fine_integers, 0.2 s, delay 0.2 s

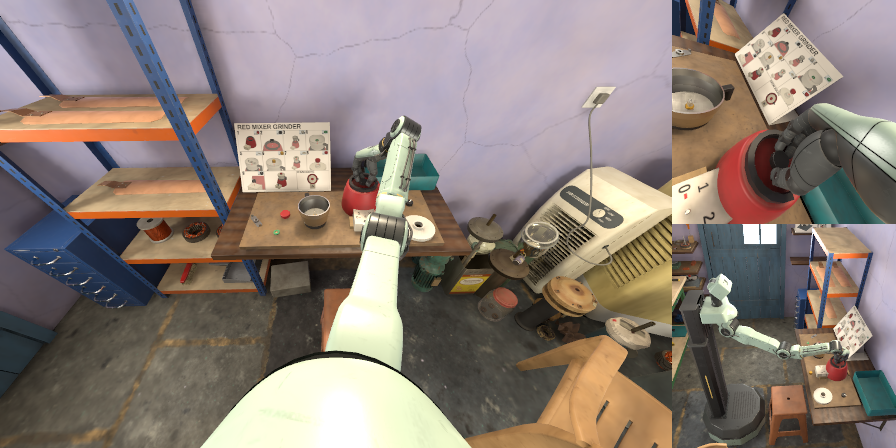R 849 -112 152, 1 1 -100, 78 62 2, 26, tips 19 33 148, 31 78 150, 8 78 150, -13 48 79. Base. Head 0 46. Camera 111 0 665, 69 0 -72, 0 -100 0
84900,-11172,15225,13662,28207,205,2598,1875,3272,14838,3136,7773,14997,806,7785,14964,-1347,4837,7927,0,0,0,-14,8026

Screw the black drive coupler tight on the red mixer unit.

84957,-11096,15184,20417,23771,180,957,2075,4272,14638,3031,7156,14879,807,7431,14856,-1347,4843,7400,-1,0,-3,-39,8026
